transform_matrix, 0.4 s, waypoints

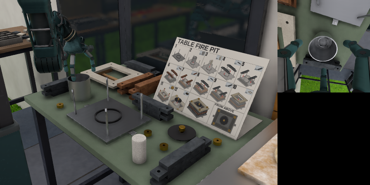R 343 267 129, 0 0 -100, -97 26 0, 124, tips 0 -74 154, 60 34 153, -60 34 153. Base. Camera -269 -803 603, 61 66 -44, 73 -68 -2
matrix: -0.261 -0.965 -0.003 0.343 -0.965 0.261 -0.002 0.267 0.002 0.002 -1.000 0.129; gripper: 0.124; thumb: 0.000 -0.074 0.154; index: 0.060 0.034 0.153; middle: -0.060 0.034 0.153
base: 0.000 0.000 0.000

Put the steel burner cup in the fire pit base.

matrix: -0.264 -0.965 -0.004 0.345 -0.965 0.264 0.000 0.268 0.002 0.004 -1.000 0.120; gripper: 0.121; thumb: 0.000 -0.069 0.153; index: 0.059 0.035 0.152; middle: -0.059 0.035 0.152
